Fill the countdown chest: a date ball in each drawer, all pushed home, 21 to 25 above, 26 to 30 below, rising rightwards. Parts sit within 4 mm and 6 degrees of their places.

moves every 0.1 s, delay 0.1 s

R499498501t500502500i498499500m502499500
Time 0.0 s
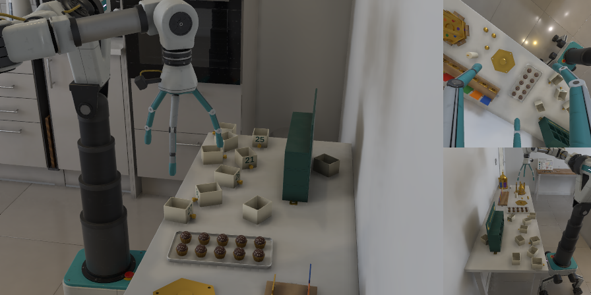C525 R476633533500600500508500600175t500404700i583548700m417548700e385572528

Rt500507500i493496501m507496501
Rt500525505i477487506m523487506
R499499502t500530506i474485506m526485506
Rt500530504i474485504m526485504
Rt500530502i474485502m526485502
Rt500530500i474485500m526485500
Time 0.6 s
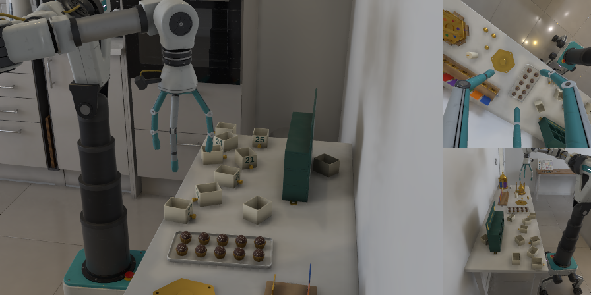C525 R476633533500600500508500600113t500437705i555531706m445531706e385572528

Rt500529497i474485498m526485498
Rt500522496i481489497m519489497
Rt500516495i487492496m513492496
Rt500509496i491495495m509495495
hold
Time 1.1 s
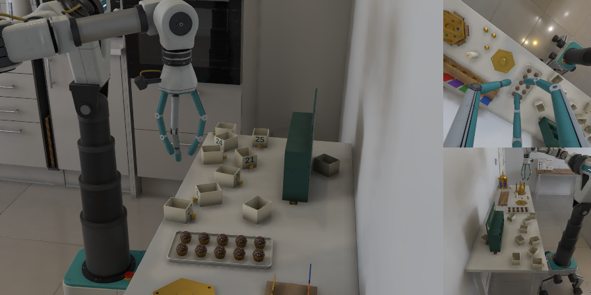C525 R476633533500600500508500600030t500480702i519511703m481511703e385572528

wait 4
R499498502
R499497503
hold
hold
R499498502
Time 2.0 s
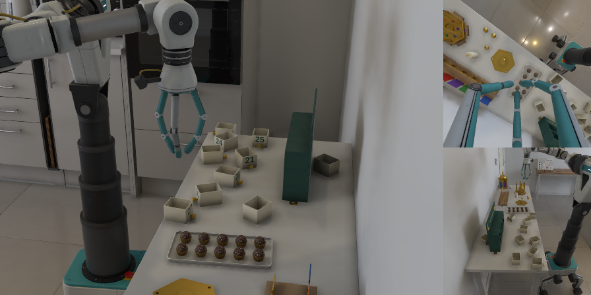C525 R476633533500600500508500600018t500484699i514508699m486508699e385572528

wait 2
B500503500
B501512500
B503525500
B505539500
B506550500
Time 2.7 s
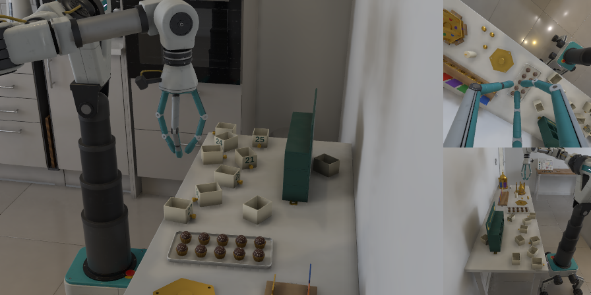C525 R476634536500600501509499600018t500484699i514508699m486508699e386572533

B506557501
B506560501
B506558500
B506552500
B505544501
